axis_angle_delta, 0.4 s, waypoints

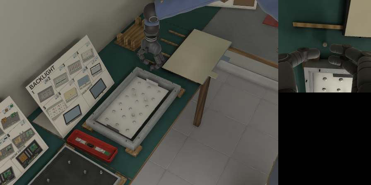R 923 -392 43, 0 -1 -100, -100 0 0, 21, tips 0 -23 159, 15 21 160, -15 21 160. Base. Camera 235 790 1304, 37 -57 -74, -84 -54 0

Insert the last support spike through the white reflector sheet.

position: -0.1 0.1 -3.5; rotation: 0.60 -0.23 0.76 0.6; gripper: 2.1; thumb: 0.0 0.0 0.0; index: 0.0 0.1 0.0; middle: 0.0 0.0 0.0
base: 0.0 0.0 0.0
